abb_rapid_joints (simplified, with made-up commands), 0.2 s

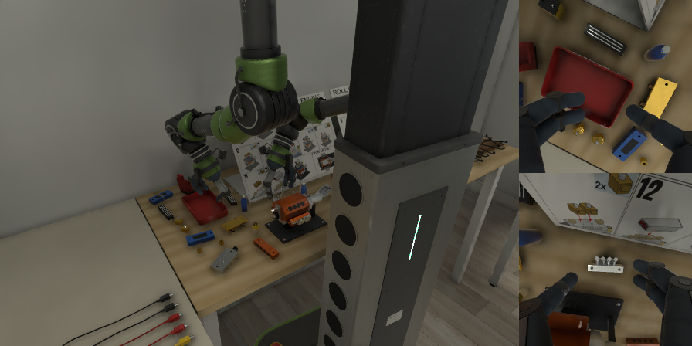R joints -40 -5 75 43 -64 90, 293 44 834, 0 0 -100, 39 -92 0, 73, tips 0 -46 145, 12 44 147, -12 44 147. L joints 18 -11 85 12 -105 5, 330 259 851, 18 -8 -98, -89 -44 -13, 48, tips 0 33 130, 12 -32 131, -12 -32 131. Torso joints 844. Base. Camera -519 488 1421, 79 -36 -50, -43 -90 -3
T_ROB_R: MoveAbsJ [-39.8,-5.3,75.5,43.1,-64.0,89.6], v10, fine, tool0;
T_ROB_R: g_MoveTo 73.3;
T_ROB_R: Set_thumb [0.0,-46.0,145.2];
T_ROB_R: Set_index [11.5,44.4,146.7];
T_ROB_R: Set_middle [-11.5,44.4,146.7];
T_ROB_L: MoveAbsJ [17.7,-10.7,84.5,11.8,-105.3,5.1], v10, fine, tool0;
T_ROB_L: g_MoveTo 47.8;
T_ROB_L: Set_thumb [0.0,33.2,129.9];
T_ROB_L: Set_index [11.5,-31.8,130.5];
T_ROB_L: Set_middle [-11.5,-31.7,131.1];
Set_torso [844.0];
Set_base [0.0,0.0,0.0];

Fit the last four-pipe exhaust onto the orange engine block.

T_ROB_R: MoveAbsJ [-39.7,-2.9,67.7,45.1,-60.4,85.2], v200, fine, tool0;
T_ROB_R: g_MoveTo 73.6;
T_ROB_R: Set_thumb [0.0,-46.3,145.2];
T_ROB_R: Set_index [11.5,44.7,146.8];
T_ROB_R: Set_middle [-11.5,44.7,146.8];
T_ROB_L: g_MoveTo 47.9;
T_ROB_L: Set_thumb [0.0,32.7,129.9];
T_ROB_L: Set_index [11.5,-32.3,131.2];
T_ROB_L: Set_middle [-11.5,-31.6,131.2];
Set_base [0.1,-0.1,0.0];
